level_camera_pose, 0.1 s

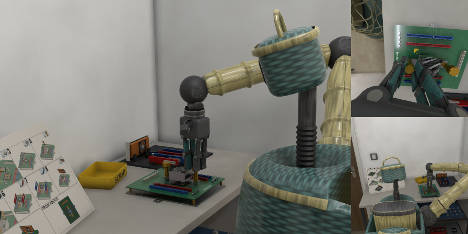R 45 544 1726, 0 100 0, -73 0 69, 22. Base. Camera 642, -1 22 97, 100 3 0
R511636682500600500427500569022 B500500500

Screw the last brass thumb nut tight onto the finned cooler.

R511636682500600500457500590037
